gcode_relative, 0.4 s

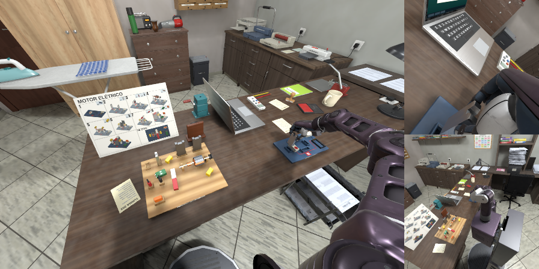R 497 -557 110, 0 1 -100, 99 15 0, 13, tips 13 21 105, 12 55 105, 6 38 52, -8 35 47, -18 35 43. Base. Head -13 46. Camera 130 -22 615, 68 -15 -72, -22 -98 0

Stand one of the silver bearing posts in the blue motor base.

G91 G1 X-0.6 Y-0.9 Z-11.5 A0.0 B0.0 C0.0 S0.0
